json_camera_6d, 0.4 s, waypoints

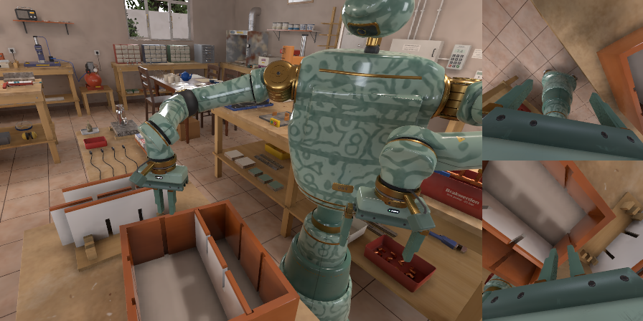R -195 126 668, -4 90 43, -99 -9 10, 20. L 271 174 517, -5 89 44, -95 -17 24, 110. Base. Camera 616, 4 -89 -45
{"right": {"position": [-0.195, 0.126, 0.668], "rotation": [-0.129, 0.425, -0.896, -0.991, -0.095, 0.097], "gripper": 0.020}, "left": {"position": [0.271, 0.174, 0.517], "rotation": [-0.294, 0.412, -0.862, -0.955, -0.171, 0.244], "gripper": 0.110}, "base": [0.000, 0.000, 0.000]}

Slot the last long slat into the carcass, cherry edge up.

{"right": {"position": [-0.309, 0.093, 0.734], "rotation": [-0.557, 0.336, -0.759, -0.829, -0.284, 0.483], "gripper": 0.020}, "left": {"position": [0.271, 0.174, 0.517], "rotation": [-0.294, 0.412, -0.862, -0.955, -0.170, 0.245], "gripper": 0.110}, "base": [0.000, 0.000, 0.000]}
